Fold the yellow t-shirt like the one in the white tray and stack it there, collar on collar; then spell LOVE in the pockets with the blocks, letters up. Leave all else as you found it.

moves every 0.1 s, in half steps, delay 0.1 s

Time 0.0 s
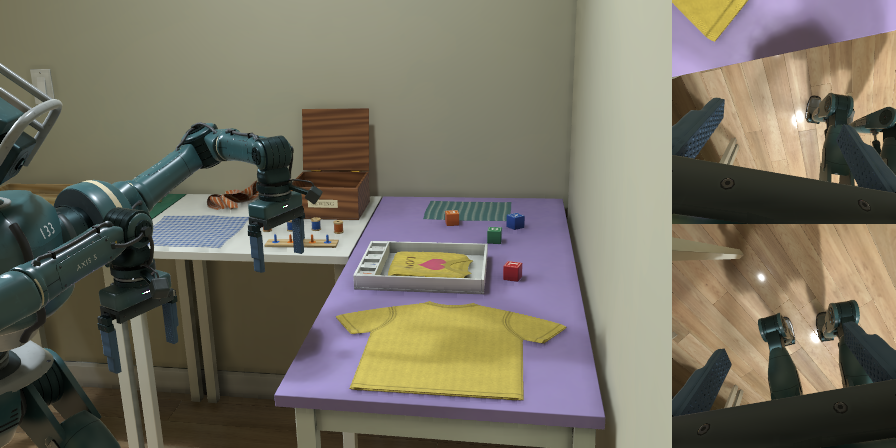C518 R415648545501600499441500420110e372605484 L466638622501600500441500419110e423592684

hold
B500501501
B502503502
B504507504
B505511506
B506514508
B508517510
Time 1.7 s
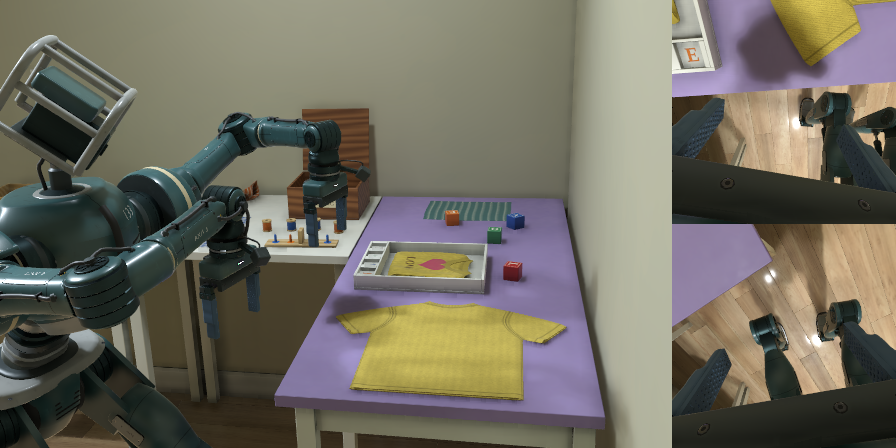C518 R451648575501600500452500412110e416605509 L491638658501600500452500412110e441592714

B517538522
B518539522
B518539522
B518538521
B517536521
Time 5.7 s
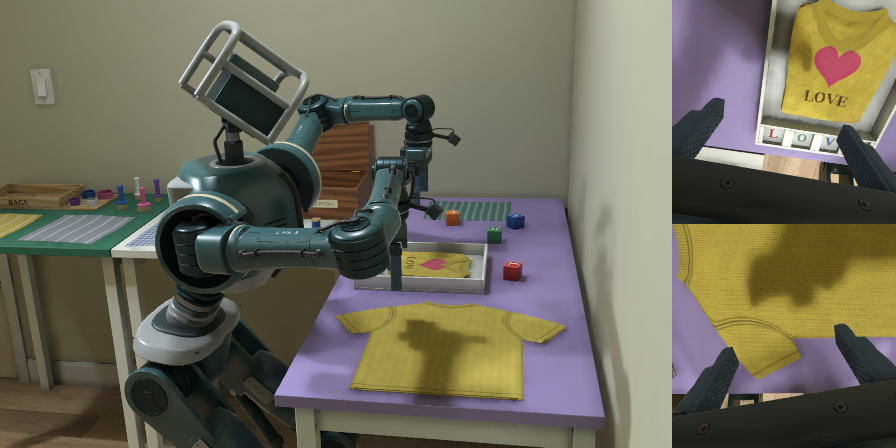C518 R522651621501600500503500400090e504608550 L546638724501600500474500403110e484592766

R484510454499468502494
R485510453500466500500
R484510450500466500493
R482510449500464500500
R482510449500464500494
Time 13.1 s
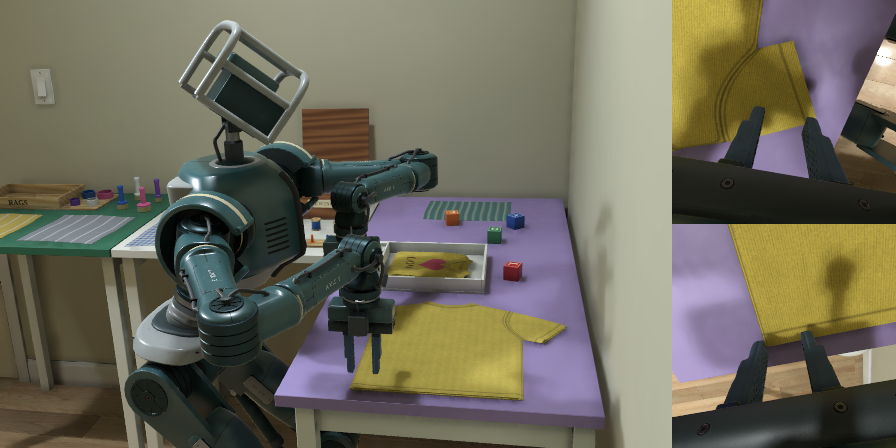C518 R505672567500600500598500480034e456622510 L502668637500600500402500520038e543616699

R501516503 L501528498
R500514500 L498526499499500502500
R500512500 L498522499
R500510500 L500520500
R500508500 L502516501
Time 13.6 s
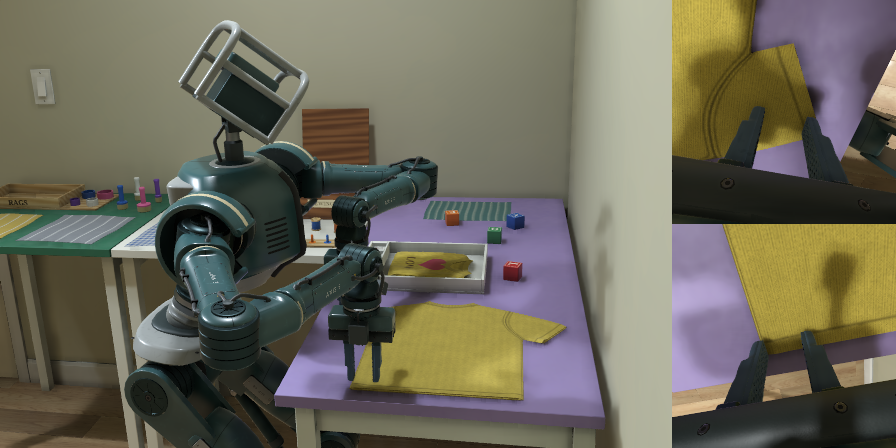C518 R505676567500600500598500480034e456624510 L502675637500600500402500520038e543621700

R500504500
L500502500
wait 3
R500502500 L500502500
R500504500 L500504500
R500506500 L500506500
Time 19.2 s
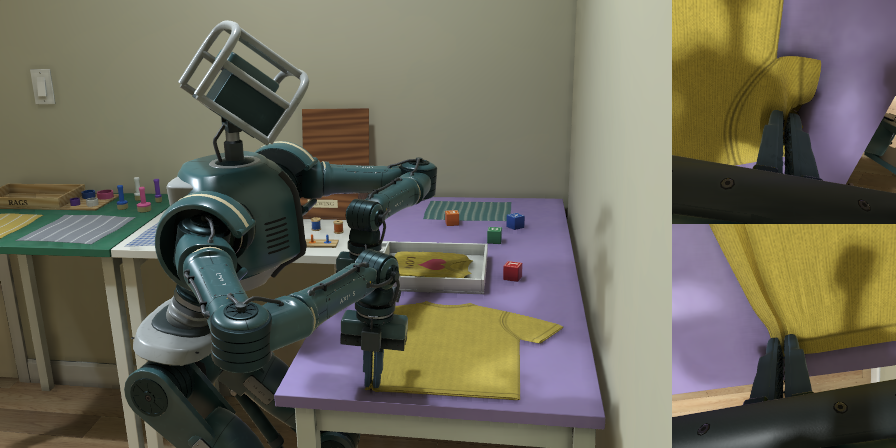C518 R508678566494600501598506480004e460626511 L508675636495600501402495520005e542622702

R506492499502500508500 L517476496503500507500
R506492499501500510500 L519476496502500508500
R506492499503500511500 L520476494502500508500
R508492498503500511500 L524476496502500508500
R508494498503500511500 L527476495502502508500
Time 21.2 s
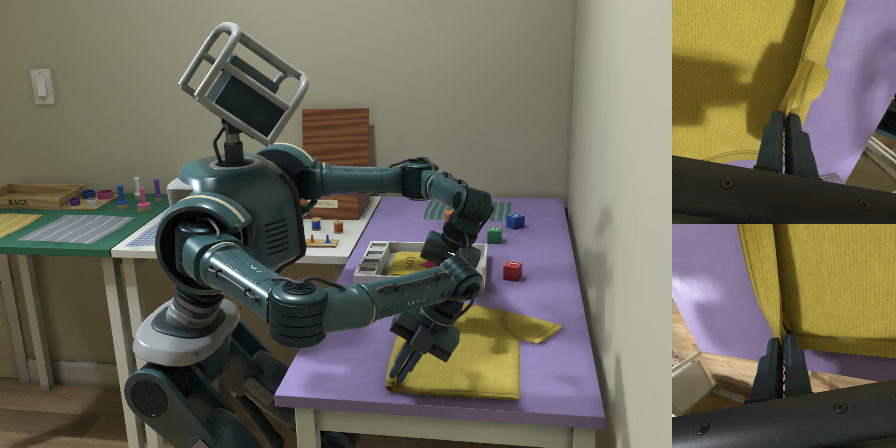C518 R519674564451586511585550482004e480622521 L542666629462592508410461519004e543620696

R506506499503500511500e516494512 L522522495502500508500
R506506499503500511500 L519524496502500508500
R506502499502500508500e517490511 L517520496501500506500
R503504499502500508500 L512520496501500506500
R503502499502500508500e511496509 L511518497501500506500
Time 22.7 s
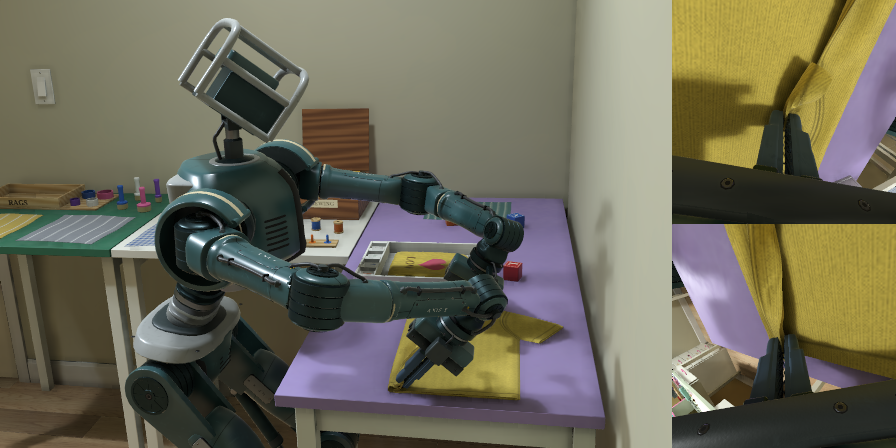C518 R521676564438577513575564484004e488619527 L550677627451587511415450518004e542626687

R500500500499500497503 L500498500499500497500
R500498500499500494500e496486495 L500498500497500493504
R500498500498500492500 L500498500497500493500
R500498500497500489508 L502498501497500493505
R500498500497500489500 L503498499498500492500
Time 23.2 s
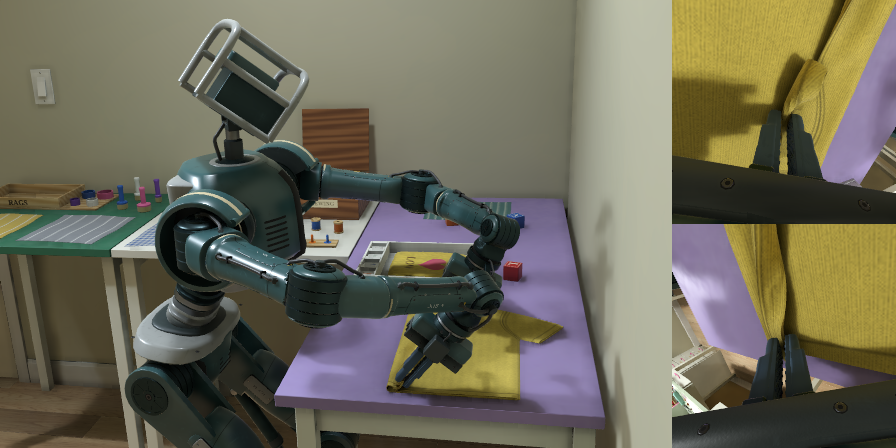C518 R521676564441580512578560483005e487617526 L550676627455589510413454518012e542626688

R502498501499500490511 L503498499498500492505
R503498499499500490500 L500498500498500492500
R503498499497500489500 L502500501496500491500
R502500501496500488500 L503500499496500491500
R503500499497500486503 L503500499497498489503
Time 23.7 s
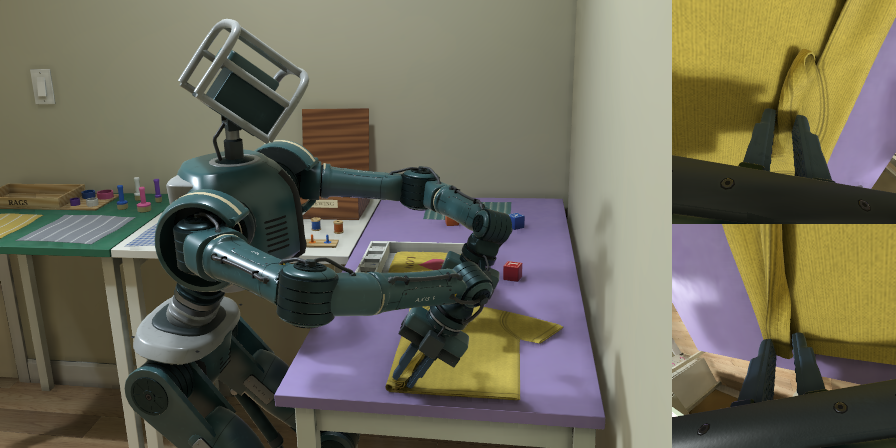C518 R521675564450586511584551482018e484616524 L550676627463592508410462519018e542625691

R504500498497500482500 L504500498497500486500
R506500499497500479500 L506500499497500486500
R507502500496500481500 L508500498496500483500
R508502498496500481500 L510502499496500483500
R509500496497500482500 L511502497497500486500
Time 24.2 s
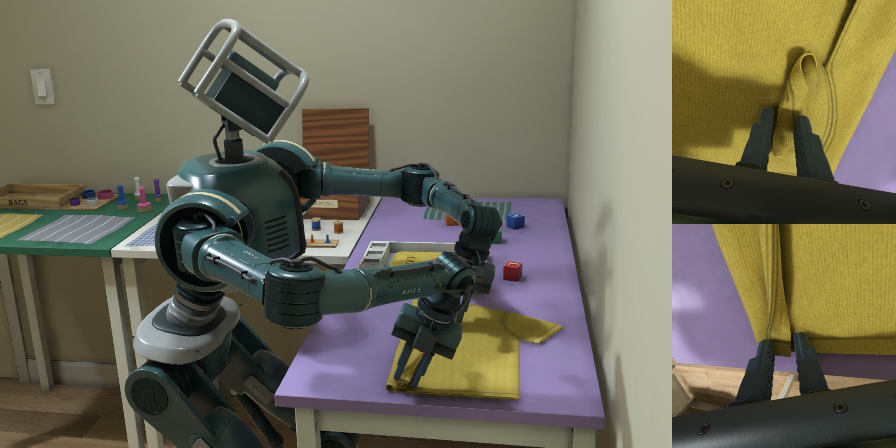C518 R523676564466594507592535481021e479614520 L552676626476597505405475520021e542623695

R511500497496500483500 L514500497497500489500
R513502499497500486500 L517500496497500489500
R514502497497500486500 L521500497499500490500
R517500496497500486500e495492497 L524500496498500492500
R518500497497500486500e497492498 L525500494496500491500
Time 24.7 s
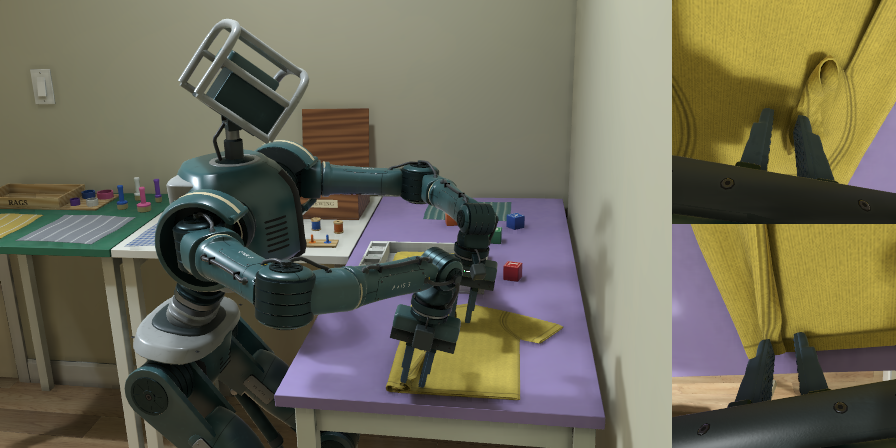C518 R526676563480598504596520480021e476614518 L557676626486599503403486520021e543622696

R519502496497500486500e495496497 L525500494496500491500
R520502494497500486500e495500497 L528500494499500490500
R522500495497500486500e495498497 L529498492499500490500
R522500495499500487500e497500498 L528500494497500489500
R524500496497500489500e500498500 L525500494496500491500
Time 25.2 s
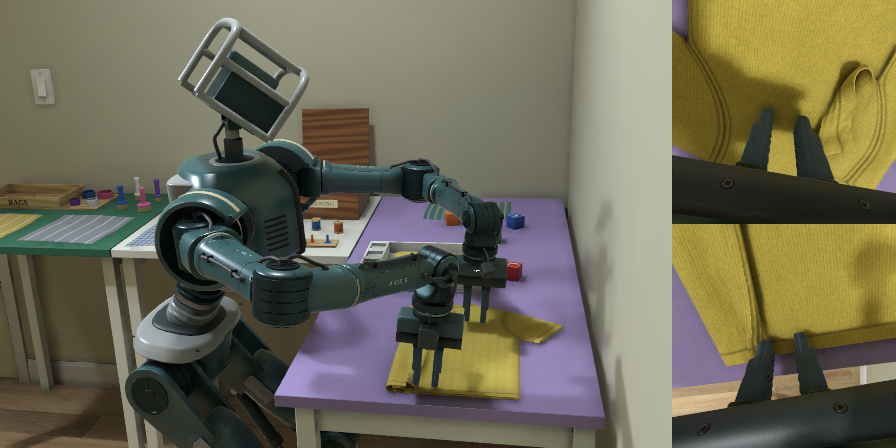C518 R532676562493600501598507480021e475613518 L564676624495600501402495520021e543621694

R524500496497500489503 L525498494497500493504
R527498495 L525496494497500498500
R528496494501500498505 L523494493496500500505
R530494493500500500500 L522492495496500500500
R533490492 L524490496497500501500
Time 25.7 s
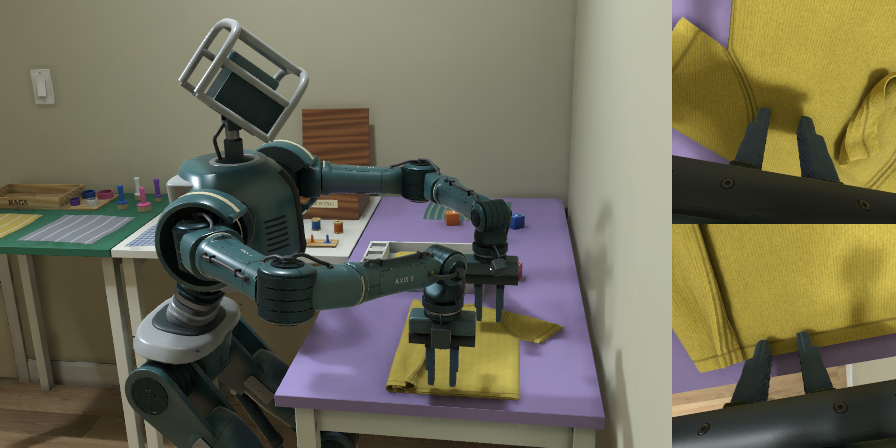C518 R539675560499600501598501480026e477612519 L571675623499600498402500520028e543620693

R535486493 L524486496497500501500
R535484493500500500504 L522484495496500500505e500484496
R535482493 L521482497496500500500e500484496
R536482492 L521480497496500502500
R539480491 L521480497496500502500
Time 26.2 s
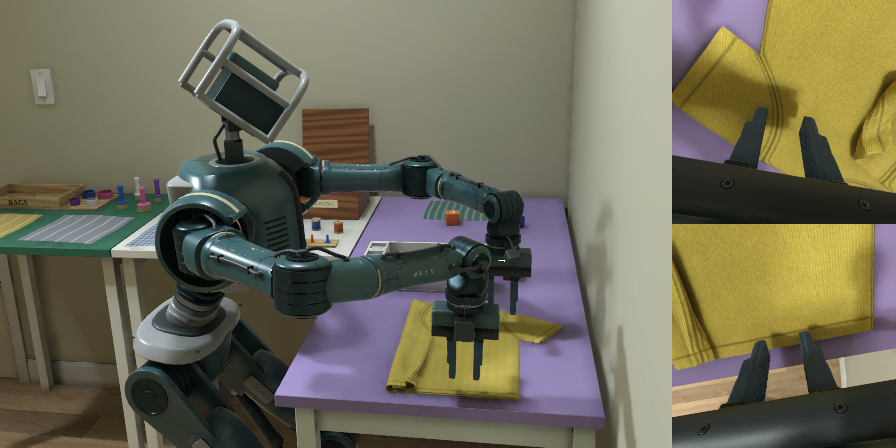C518 R549671558499600500598501480030e482612523 L577671622499600494402500521033e543618691

R539480491500500500503 L521480497497500501504
R539478494 L521478497497500501500
R538480493e526488523 L519478496497500501500
R539480491e523486524 L518480497496500500500
R536482492 L518480497
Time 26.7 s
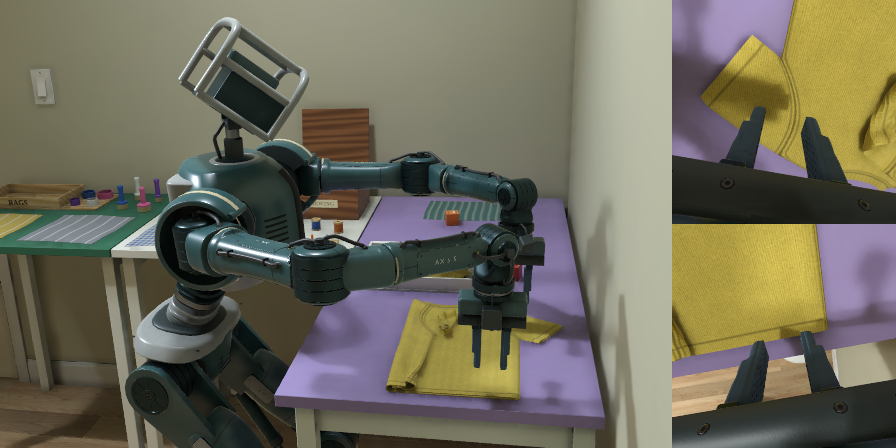C518 R559665556499600501598501480033e489609529 L583665621498600491402499521037e542615688

R522490495
L503496499
hold
R500500500
R500500500
L500500500
R500502500 L506502499499500502500
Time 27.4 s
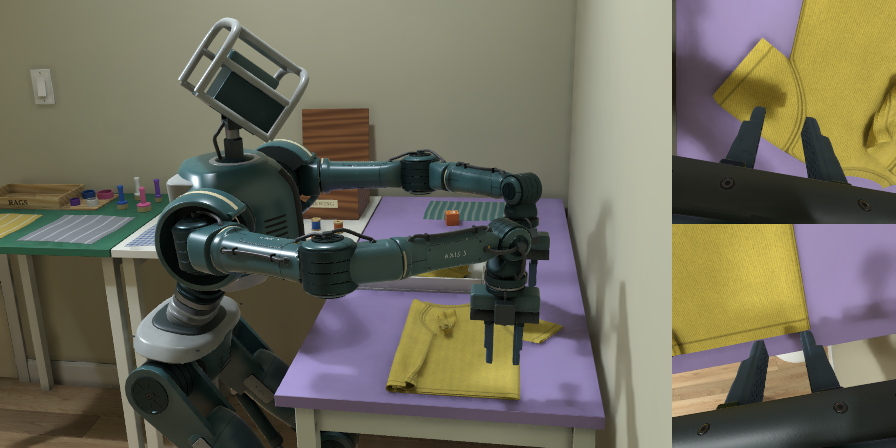C518 R563663555499600500598501480033e492608532 L585663621498599490402500521037e542614687

R503506499 L514504497497500501500
R506510499 L521506492497500501500
R507512497 L529508492496500500500
R507512497 L530512490494500501497
R506514499498500499500 L532514490494500501500
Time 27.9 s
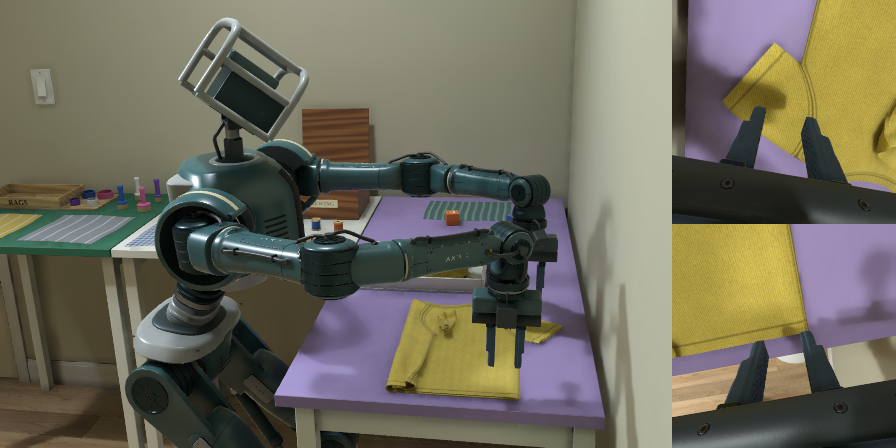C518 R564665555499600500598501479033e493609533 L589664619497599487402500521037e542615683

R506516499499500497497 L530516490494500501500
R505520496 L529518492494498501496
R504520498 L523520493494498501500
R503520499 L518520495493500500500
R503518499 L512520496
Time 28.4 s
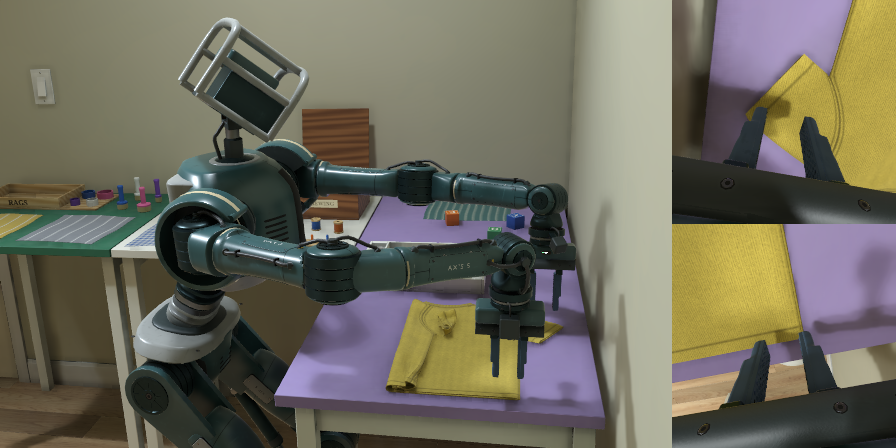C518 R566670554500600500598500480030e493612533 L597669617495598482402499520033e539617672

R503518499 L506520499497500501500
R500518500 L501520498
R500518500 L502520501
R500514500 L503518499500500500497
R500512500 L503514499500500500497
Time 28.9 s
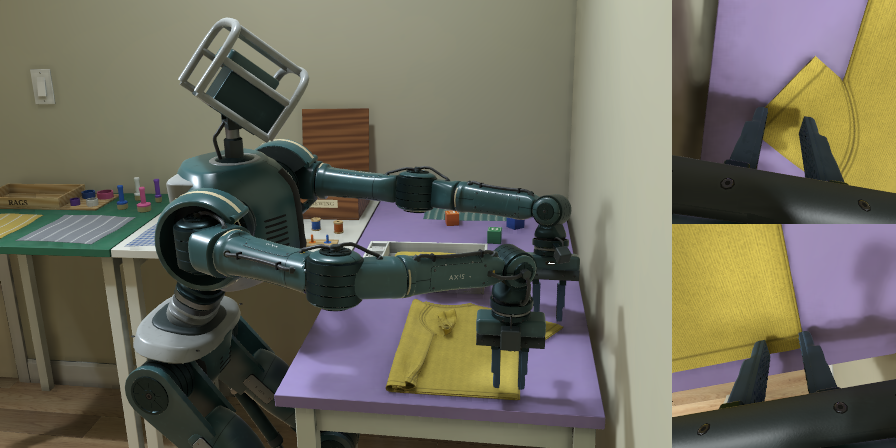C518 R566675554500600500598500480030e494614534 L599674617495598479402499520033e538619668

R500508500 L500510500
R500504500
hold
hold
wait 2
R500502500 L498502499
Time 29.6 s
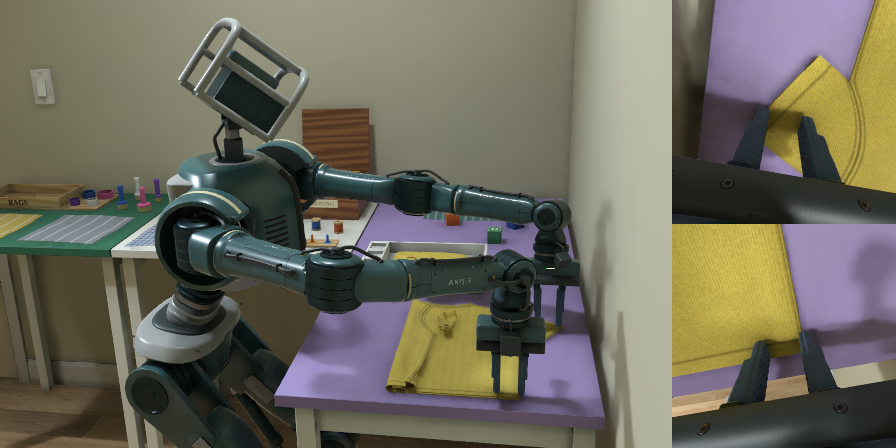C518 R566677554500600500598500480030e494615534 L599677617495598479402499520030e538620667

R500504500 L499504497
R500506500 L501506498
R500506500 L499506497
R500506500 L498508499
R500506500500500500497 L498508499
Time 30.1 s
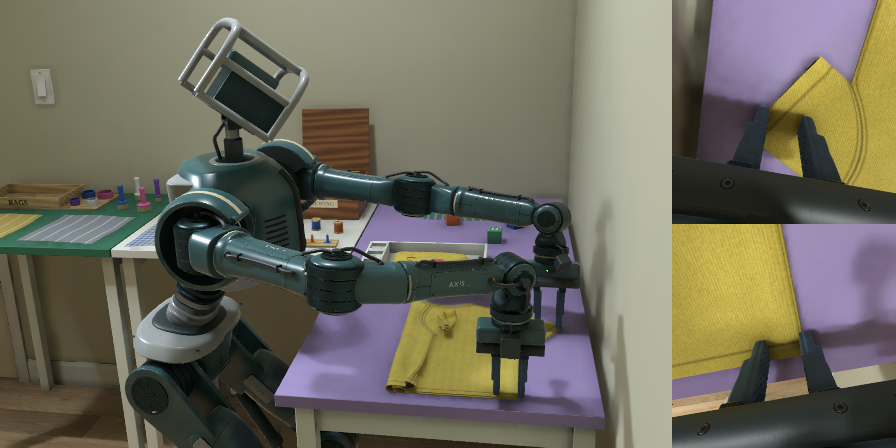C518 R566678554500600500598500480030e494616534 L599678616495598479402499520030e537621666

R500506500 L500506500
R500506500500500500490 L501506498
R500508500 L501508498
R500508500500500500509 L499508497500500500500
hold
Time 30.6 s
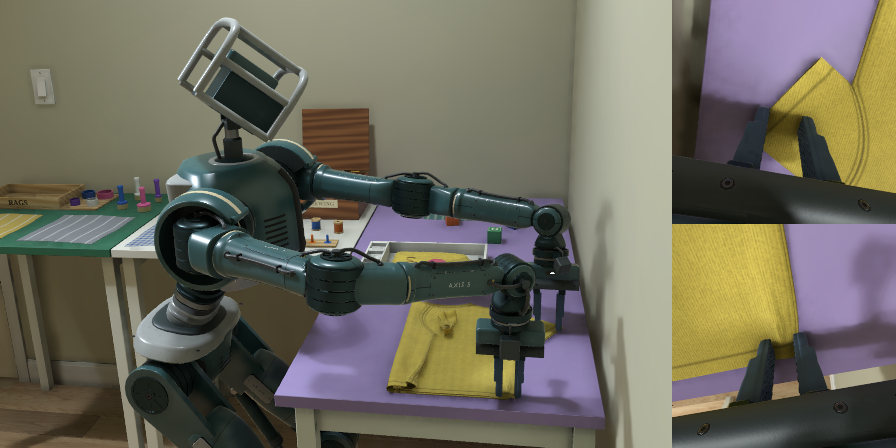C518 R566678554500600500598500480021e494616534 L599679616495598479402500520029e536621665

hold
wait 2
L498508499
R497508501 L497508501
R496508500500500500496 L494508501500500500496
R494508499
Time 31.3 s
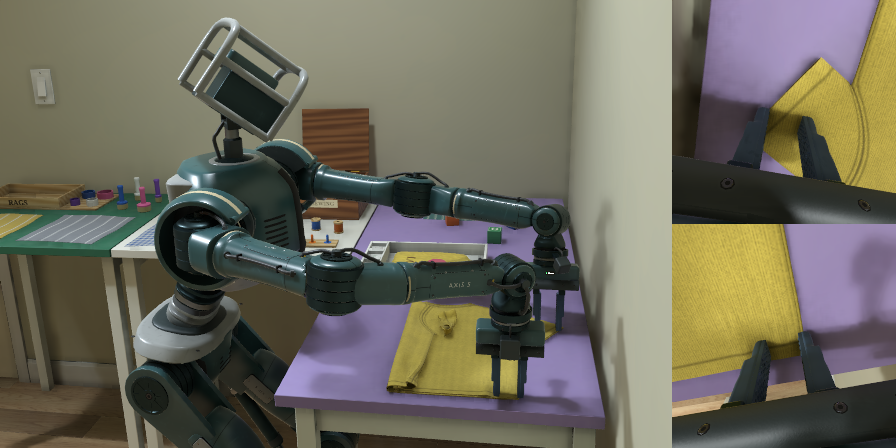C518 R566678554500600500598500480029e494616534 L599679616496598479402500520030e537622667

R493508500500500500493 L494508501499500502491
L494508501
R496508500499500502496 L494508501501500503497
L493510500
R496508500500500500496 L494510501502500501495
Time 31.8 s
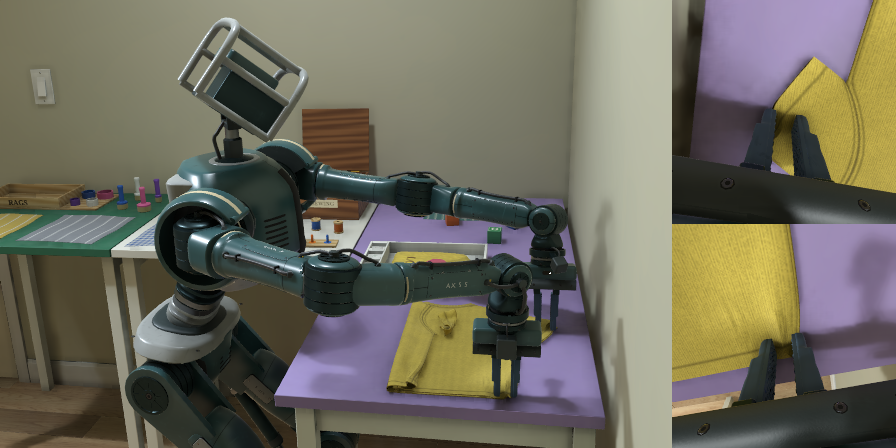C518 R565678554500600500598500479016e493616533 L597679616496598479402500520017e539622671

R494508501 L494508501
R496508500500500500497 L494508501500500500496
R496508500 L494510501
R496508500500500500497 L494510501501500503497
R493508500 L494510501
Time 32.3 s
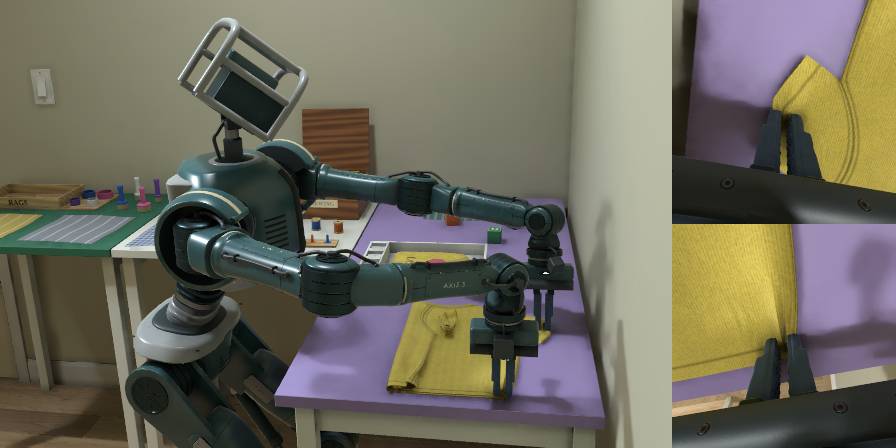C518 R564678555501600500598499479009e492616532 L596679617497598479402501520008e540623675

L496510502
hold
L497510501
R498508499501500503490 L497510501500500500490
hold
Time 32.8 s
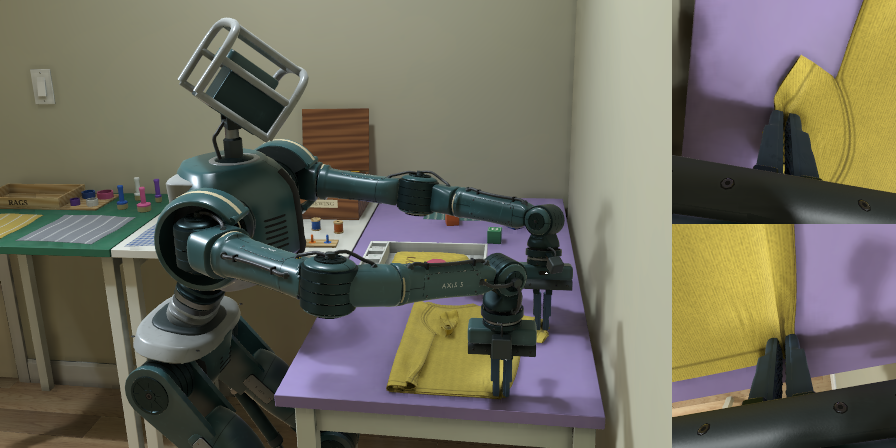C518 R563678555501600500598499479006e492616531 L596679617496598479402500520004e540623675

hold
hold
R498510499
hold
R498508499
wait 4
R498508499500500500500 L497504501
R498506499499500497500 L496500502501500498500
R498504499499500494500 L496492502500500496500
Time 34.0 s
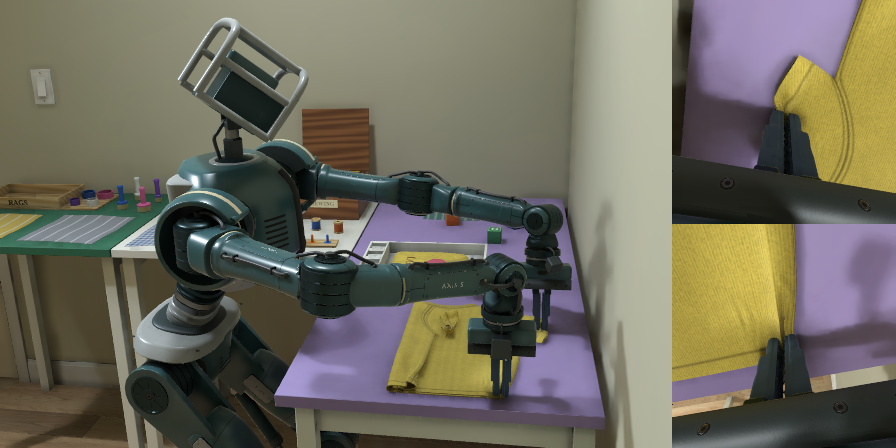C518 R563678555501600500598499479004e492616531 L595679617496598479402501520004e540623676

R497502501499500494500 L494486501501498494500
R496498500499500494500 L493480500501498494500
R496496500499500494500 L492478502500500493500
R497494501500500493500 L491476504500500493500
R496494502498500492500 L486476503501498491500
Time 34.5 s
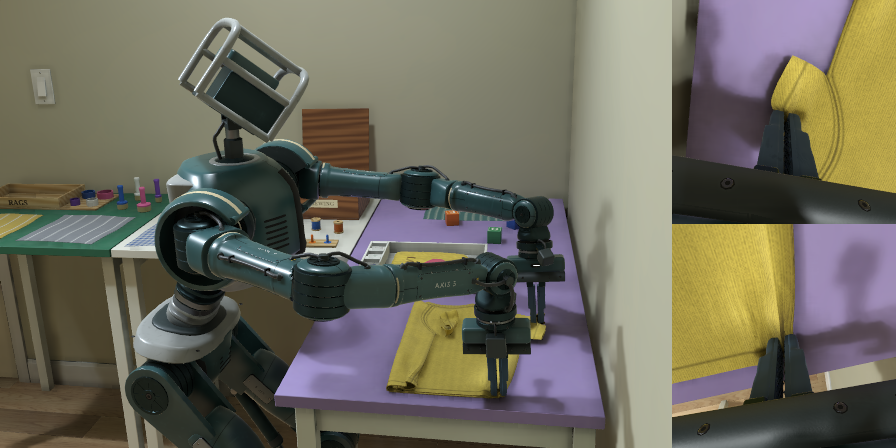C518 R562678555507600498598493479004e489616529 L593674617503598480402507520004e542622683

R494492501498500492500 L482474503501498491500
R494492501498500492500 L481472504499500490500
R494492501499500490500 L478474505500500488500
R492492502497500489500 L475474506500498488500
R490492501497500489500 L472474506500498488500
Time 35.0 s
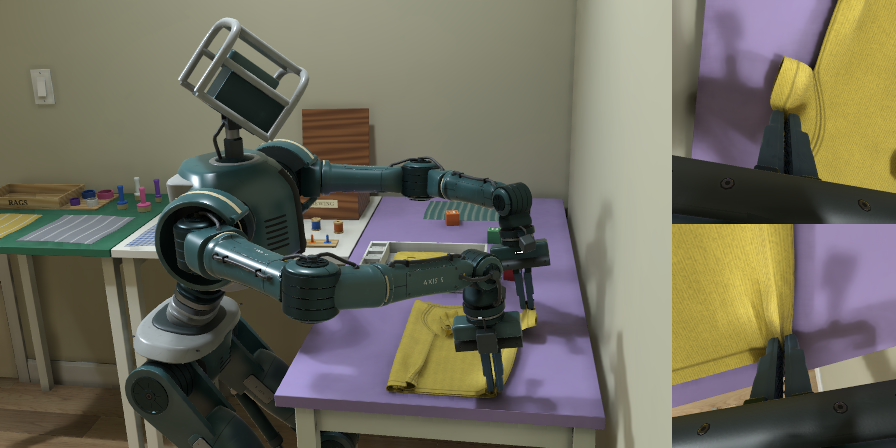C518 R561675555516599497597484480004e485615525 L588667618513597480403517518004e543619692

R490494501497500489500 L471476508500500488500
R490494501497500489500 L467478508500500488500
R489494503497500489500 L464480508501498487500e499484528
R489494503497500489500 L461482509501498487500e500482523
R489494503499500487500 L459486509501500487500e498488525
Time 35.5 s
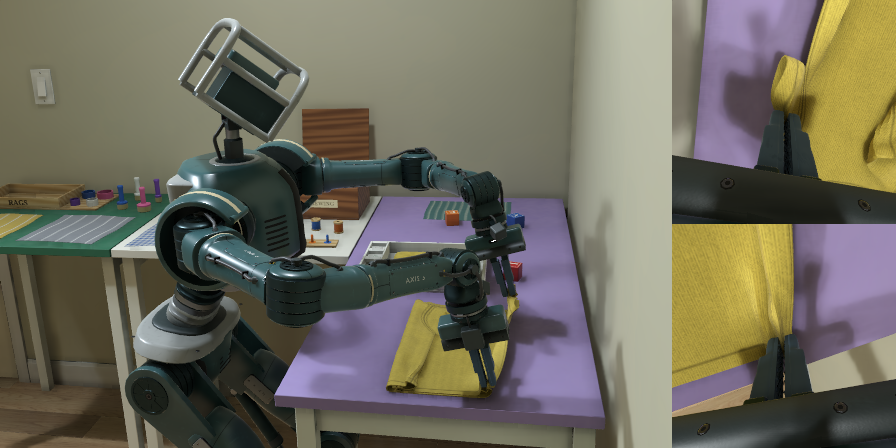C518 R558674556526596494594473480004e480614521 L579660620525595481406529517004e543616701

R487496501497500486500 L459490509501500487500e498492522
R486498503496500488500 L459492509501498487500e498494518
R486500503497500489500 L459496509501498487500e498492515
R486500503497500489500e480502487 L459500509501498487500
R487500501499500487500e480496490 L457504508501498487500
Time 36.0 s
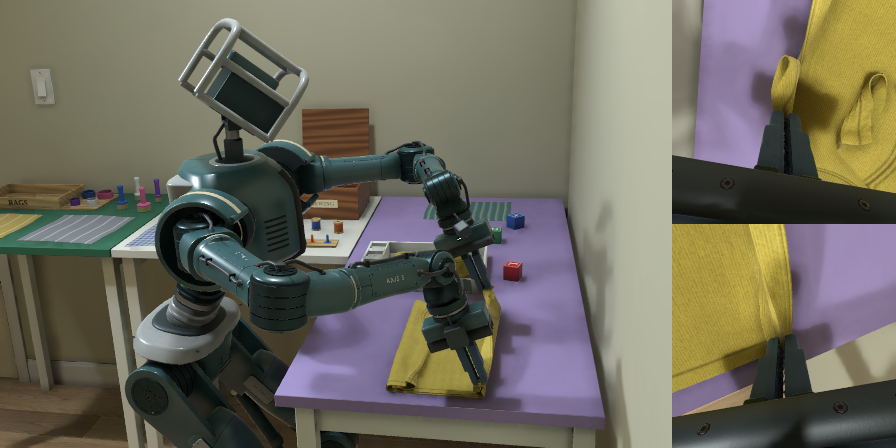C518 R554673556538592492590462481004e474614517 L567658623538591482410541517004e542613706

R489498503499500487500e480500487 L459506509499500487500
R489502503497500489500e481510488 L460514511500500488500
R489502503497500489500e483504489 L462514507501498487500
R489504503497500489500 L465518507501498487500
R490504501497500489500 L468518506500498488500
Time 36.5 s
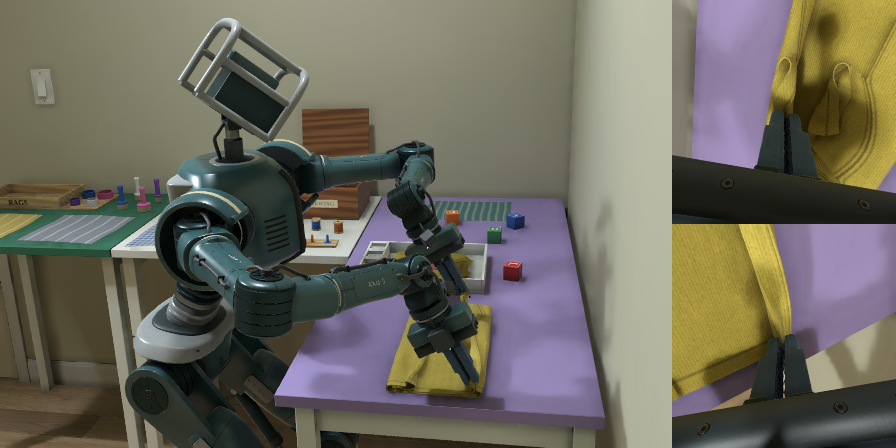C518 R551673557548587490585451482004e469615514 L556661625550585483416552516004e542613708

R492506502497500489500 L471520508500500488500
R492506502497500489500 L472522506500500488500
R492504502497500489500 L476522504500498488500
R494504501499500490500 L479522503502498489500
R494504501498500492500 L483522504502500489500
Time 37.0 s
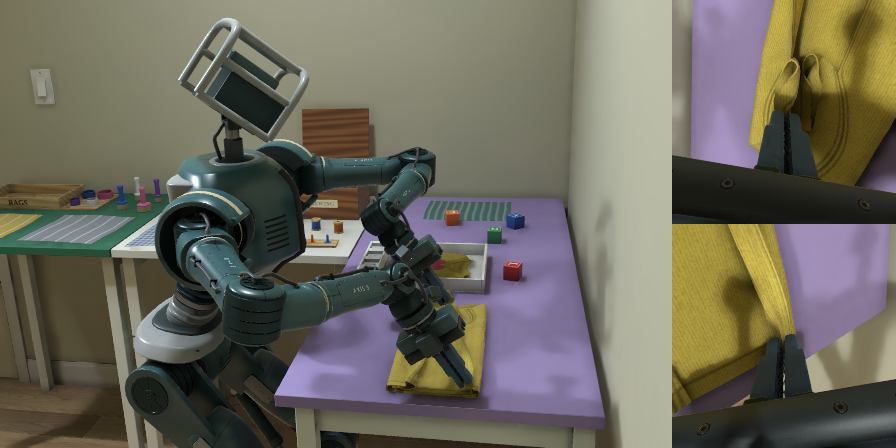C518 R549674558557581488580442483004e465617513 L549667626559579484422561515003e542616705

R494504501498498492500 L486522503499500490500
R497504501498500492500 L486522503501498491500
R497506501498500492500 L489518503500498493500
R497506501499500494500 L492516502500500493500
R497504501499500494500 L494516501500500493500
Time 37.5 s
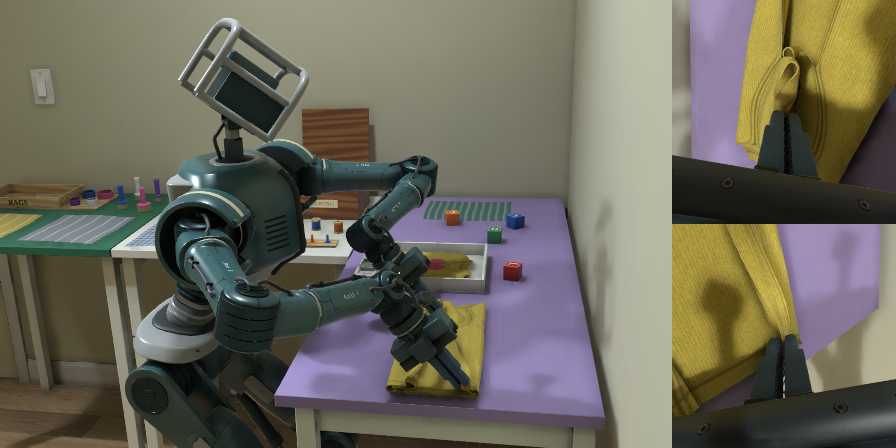C518 R548676558563576487575436485004e462619512 L545673627566574485428568515003e542621701

R497502501499500494500 L497514501
R500502500 L497510501500500496500
L497506501
hold
hold
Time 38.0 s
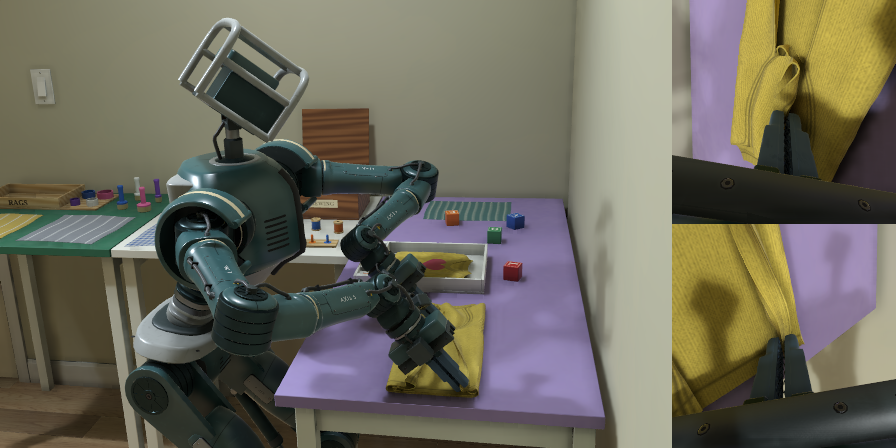C518 R547676558565575487573434485004e462620512 L544675627569571485430570515003e542622699

hold
R500500500501500503500 L500498500502500504510
R500500500501500506510 L500498500502500508506
R498498499502500508505 L500498500502498508500
R498498499502500508500 L500498500502498508504
R500498500502500508504 L500498500502500508500
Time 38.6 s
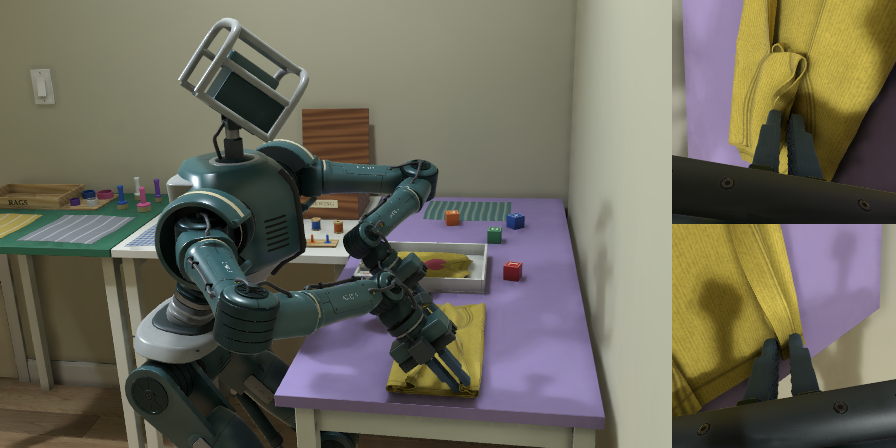C518 R547676558562577487576437485008e462619512 L544675628565574487427567515009e542622700

R500498500504500509509 L501498503501500510507
R499500502504502509500 L499500502501500510500
R499500502503502511500 L498500499503500511500
R497500501501500513500 L498500499504500512500
R496500500502500515500 L496500502503500514500
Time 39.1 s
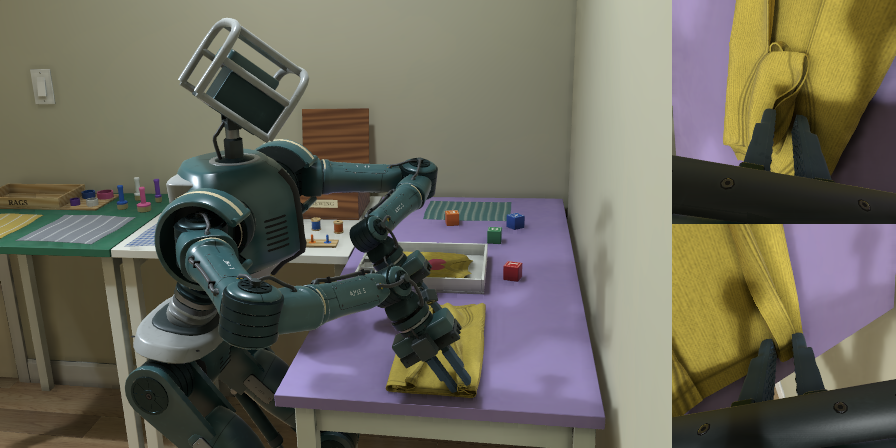C518 R547676558554583489581444482017e464617512 L544675628558581488421559516018e542621702

R494502501504500517500 L493502503503500514500
R494502501504500517503 L492504502505500515503
R490502501504500517500 L490502501504500517500
R489500503504500517500e510486504 L489500503502500515500e500500504
R486500503504500517500 L487500506501498513497e499496502
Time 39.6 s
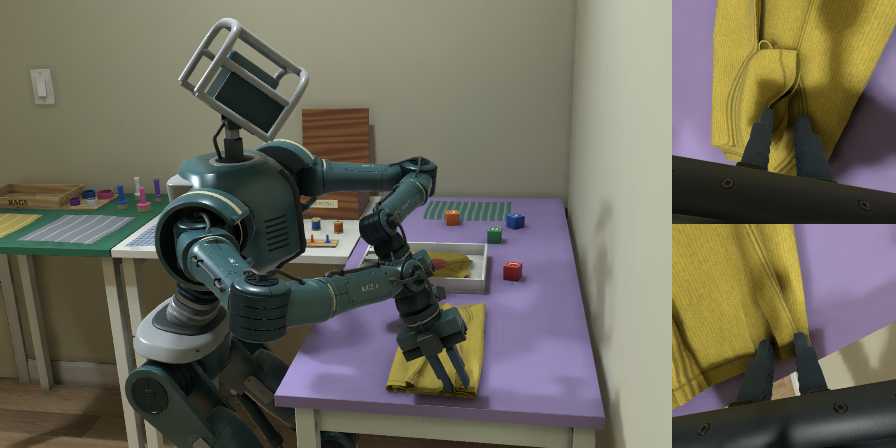C518 R545676558541591492589458481020e467616514 L542675628546588491414547518021e542621703

R482498503502502515500 L483500504501498510500
R476500504503502514500 L479500503501498510500
R475500506505502515500 L478502505503498511500
R478500505505502515500 L478500505501498510500
R481500504503504514500 L479500503501496510503
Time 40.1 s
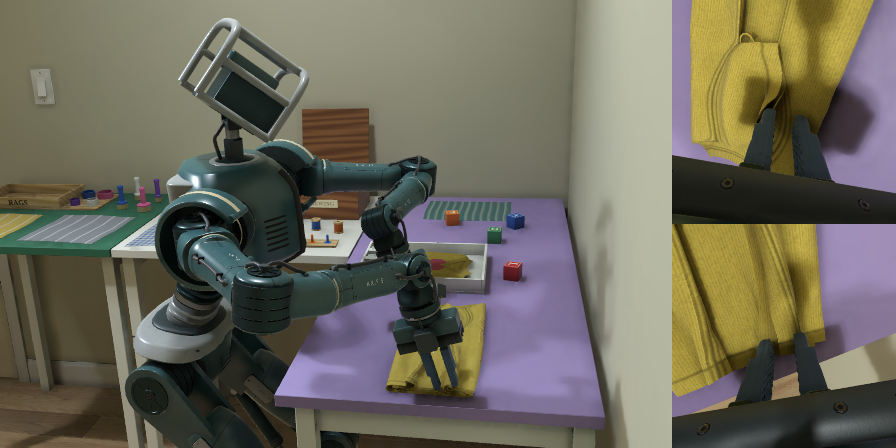C518 R539676559526596495594474478020e468613514 L536675629535593493408536517018e542621703

R486500503503508514500 L483500504500494507500
R493498500504512512503 L487496501497490505500
R500492500505520510500 L488490497493484503500
R503484499504526509504 L486482491493478500504
R503480499504528509500 L488476485492476497500
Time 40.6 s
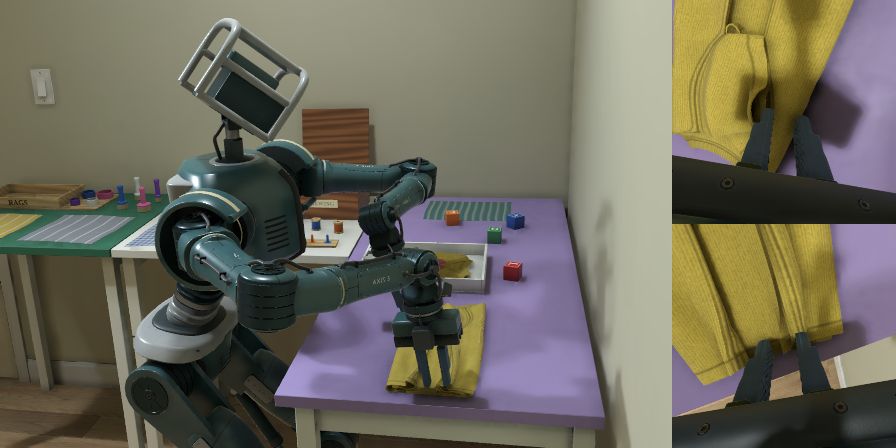C518 R537675560515599497593485468023e470613515 L532674629531595493405532508021e542622703

R504476500504530509503 L488472481490476496500
R506476501504530509500 L488470478489476498500
R504476500504530509500 L487470475491476499505
R506480499505528508500 L489476472491476499500e502474466
R507484500505528508500 L492482471492478497500e501464465
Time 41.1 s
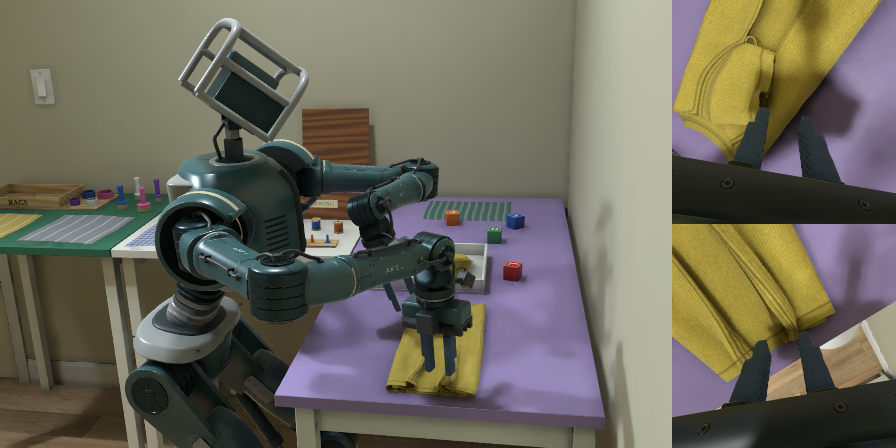C518 R538669560505600498582494442028e474610517 L529666624534594493407533484030e543620695

R507492500503528507500 L494490472491480499500e499480471
R507498500502526504503 L494496472488482500500e499496478
R506502499502524501500 L495502471490482501500
R506500499500522500500 L494500468489484503500
R506500499500524500500 L492500467489486503500
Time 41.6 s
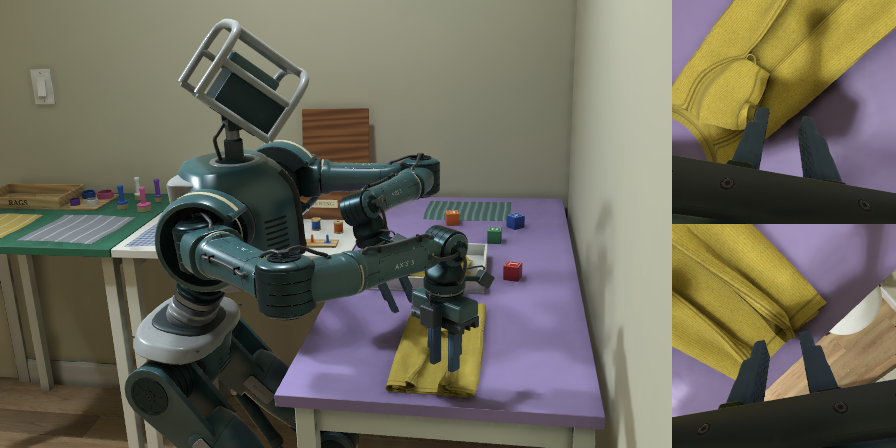C518 R540667560501600500564500424031e476610519 L527664616537593491413531463030e542616686

R507502500500524500500 L494500468489486503500
R508500498500522500500 L493500465490484501500
R508500498500522500500e505494503 L493500465490484501500
R507500500500522500500 L495500464490486501500
R509500501500522500500 L493502462489486503500
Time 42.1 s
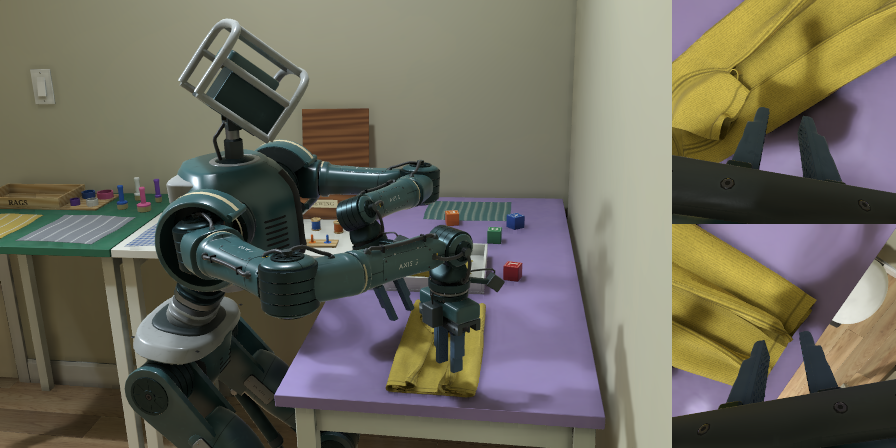C518 R542667560501600500546500411031e478610520 L525664607537592488419525447030e541618679

R510502499500522500500 L494502461489486503500
R510500499500522500500 L494502461490486501500
R508500498500522500500 L495502459490486501500
R508500498500522500500 L495500459490486501500
R508500498500520500500 L495500459490486501500
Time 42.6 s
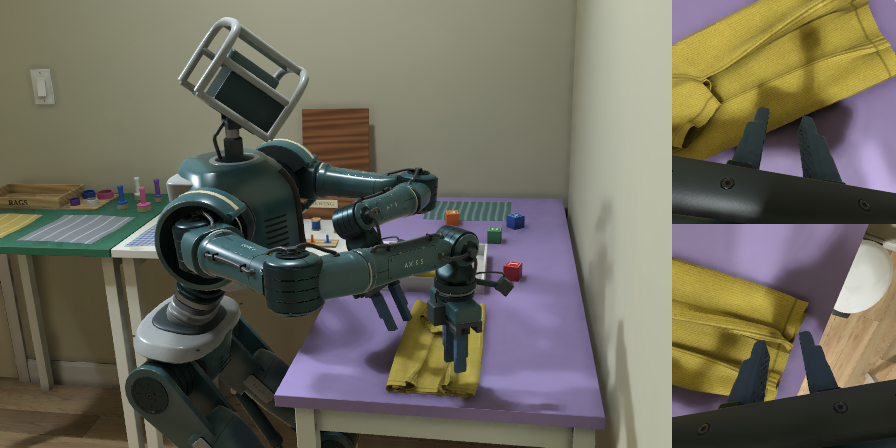C518 R544667559501600500526500403031e479610521 L524664596537591484427518435030e539620670

R510500499500520500500 L495502459490486501500
R510500499500520500500 L496502457492486502500
R510500499500520500500 L498502458492488502500
R508500498500520500500 L496502457490488501500
R508500498500518500500e504490505 L496502457490488501500
